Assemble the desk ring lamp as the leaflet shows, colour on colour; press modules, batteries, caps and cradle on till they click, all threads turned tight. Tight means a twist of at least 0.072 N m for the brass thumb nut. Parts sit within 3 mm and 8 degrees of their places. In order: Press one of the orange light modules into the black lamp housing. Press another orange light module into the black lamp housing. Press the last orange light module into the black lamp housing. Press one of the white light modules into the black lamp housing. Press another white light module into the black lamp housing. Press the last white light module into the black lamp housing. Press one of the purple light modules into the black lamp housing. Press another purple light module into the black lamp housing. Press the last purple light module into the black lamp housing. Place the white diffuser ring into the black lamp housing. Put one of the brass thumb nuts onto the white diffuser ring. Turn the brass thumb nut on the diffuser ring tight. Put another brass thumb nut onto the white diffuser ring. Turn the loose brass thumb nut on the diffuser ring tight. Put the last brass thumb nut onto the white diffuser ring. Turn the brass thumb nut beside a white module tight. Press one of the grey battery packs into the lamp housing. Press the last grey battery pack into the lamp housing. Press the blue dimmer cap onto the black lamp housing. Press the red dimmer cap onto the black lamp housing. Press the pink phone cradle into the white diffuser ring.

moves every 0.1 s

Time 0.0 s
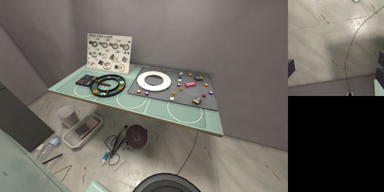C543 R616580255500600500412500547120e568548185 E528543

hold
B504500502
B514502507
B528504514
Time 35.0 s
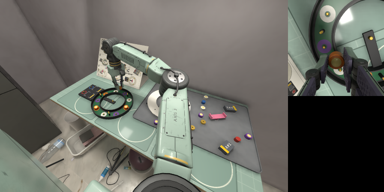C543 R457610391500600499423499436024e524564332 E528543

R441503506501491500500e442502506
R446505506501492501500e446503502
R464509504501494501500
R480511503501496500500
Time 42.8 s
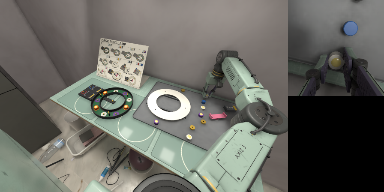C543 R603620383500600500402500520024e583571295 E528543

R467467504500498500500e497482498
R454478505500497500500e497487501
R444491507500496500500e497495502
R440499507500496501500e496499505
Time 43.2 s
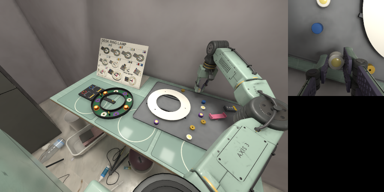C543 R585611385501600500401501516024e582565296 E528543

R438500507500496501500e493499510
R440500506499496501500e490500513
R439500507499496501500e487500516
R439500507500496501500e485500519
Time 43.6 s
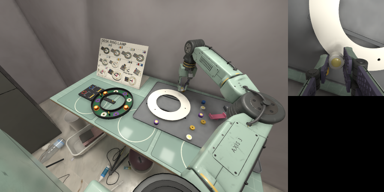C543 R558610388500600500401500510024e578565301 E528543

R440500507500496500500e483499519
R441500507500497500500e481498519
R438500507500496500500e477499522
R441500507500496501500e476498521
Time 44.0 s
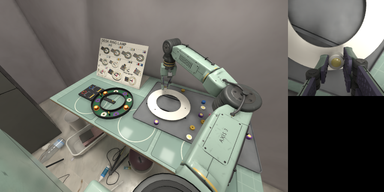C543 R532610390501600500400501505024e569564310 E528543

R440500507500496501500
R441500507500496500500
R439500507500496500500
R439500507501497500500e464497521
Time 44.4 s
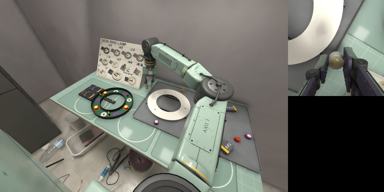C543 R506610393500600499400500499024e555564320 E528543

R441500506501497501500e463498520
R441500506500496501500e460498518
R439501507500496500500
R439500507501496500500
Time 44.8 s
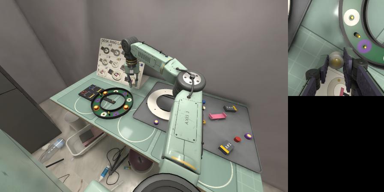C543 R480611396500600499400500494024e537563328 E528543

R440500507501496500500
R443502506501496501500
R451505505501497500500e455501506
R465509504501498500500e469501502
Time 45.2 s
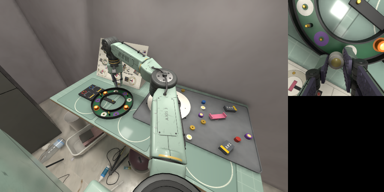C543 R455612399500600499401500488024e515564333 E528543

R480510503
R492508502500499501500
R496504501
R499501500
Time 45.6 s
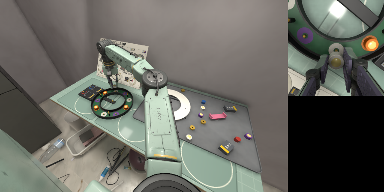C543 R450615400500600500401500487024e510566333 E528543

hold
hold
hold
R500509500500501500500
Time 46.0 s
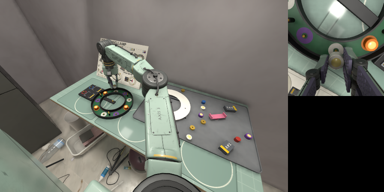C543 R450615400500600500401500487024e510566334 E528543

R500517500500502500500
R500520500
R500516500
R500512500
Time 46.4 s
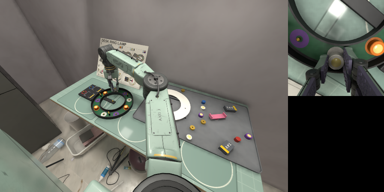C543 R450622400500600500401500488024e511570334 E528543

R500511500
R500511500
R500513500
R500512500
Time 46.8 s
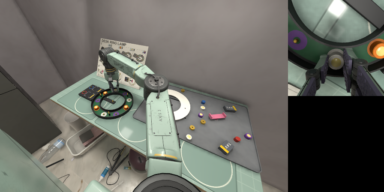C543 R450625400500600500401500488024e512572335 E528543

hold
R500503500
R500499500
R500498500
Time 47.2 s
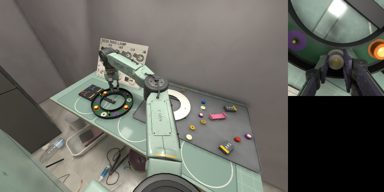C543 R450625400500600500401500488024e512572334 E528543

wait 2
R500499500
R500500500500500500510
R500500500500500500507
hold
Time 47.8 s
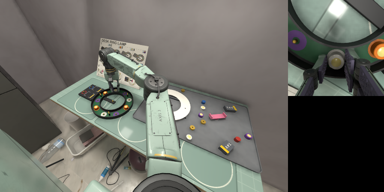C543 R450625400500600500401500488031e512572334 E528543

hold
R500499500
R501488500e499490499
R505476498500502500500
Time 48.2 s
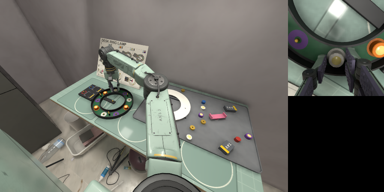C543 R450621399500600500401500489031e512570334 E528543

R518468495500505500500
R533468491500509500507
R548478487500513500500e550487491
R556491484500515500500e558493487
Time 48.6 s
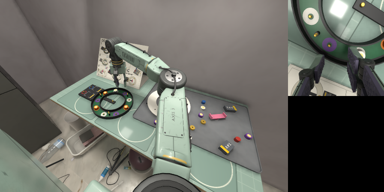C543 R466611395500600501400500504038e525564332 E528543

R559498483499516500500e558497483
R561500483499516500500e556498479
R560501482499516500500e553500476
R560501482499516500500e549501474
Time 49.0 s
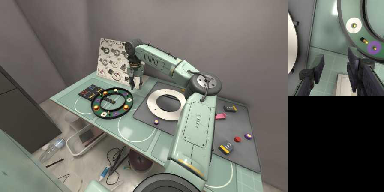C543 R492610387500600501404500527038e550563323 E528543

R560500483499516500500e545500472
R559500483499516500500e541499470
R560501483499516500500e539500468
R560501483499516500500e536500466
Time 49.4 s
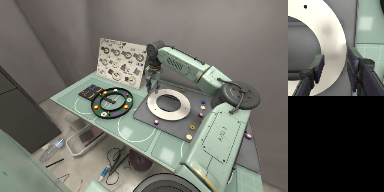C543 R518610380500600501413499549038e569562309 E528543

R560500483499516500500e532499466
R559500483499516500500e529499465
R560500482499516499500
R560500482500516499500
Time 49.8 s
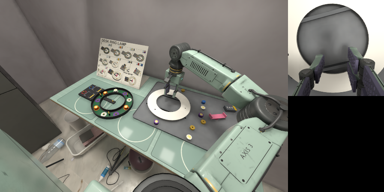C543 R543610372500600500427500569038e582562294 E528543

R559500483500516500500e521501465
R559500483499516500500e517500468
R560500483499516500500e514500471
R559501483500516500500e512500473
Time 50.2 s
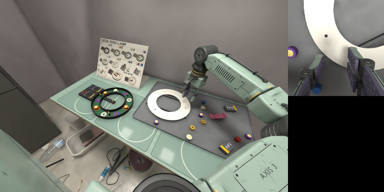C543 R569610365499600500446500584038e590563280 E528543

R556502483500515499500e510500475
R550504485500513499500e508503480
R535508490500509500500e506506487
R521511494500506500500e504506492
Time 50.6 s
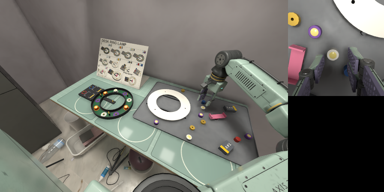C543 R588613359499600500461499592038e594565270 E528543

R509507498500503499500
R503503499
R501501500
hold
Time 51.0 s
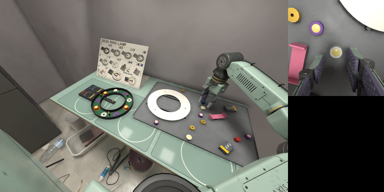C543 R590615359500600500463500593038e594566269 E528543

hold
hold
R500511500500503500500
R500522500500505500500
R500525500500504500500
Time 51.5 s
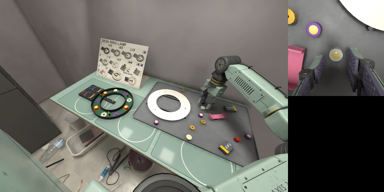C543 R590620359500600500467500594038e595569269 E528543

R500521500500502500476
R500513500e500502500
Re500499498
hold
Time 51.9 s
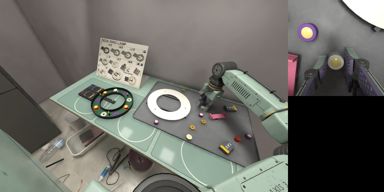C543 R590625359500600500468500595025e595570269 E528543

hold
hold
hold
hold
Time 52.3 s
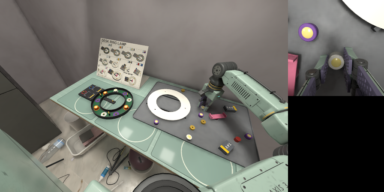C543 R590625359500600500468500595024e595571269 E528543

R500498500
R499488500
R495477501
R482469503
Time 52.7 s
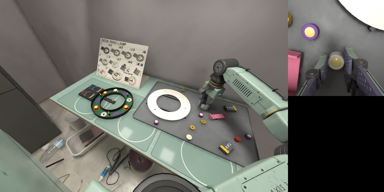C543 R589620359500600500468500595024e595568269 E528543

R467468505e494482510
R454478508e492483515
R446491510e491490519
R441499511e490496523
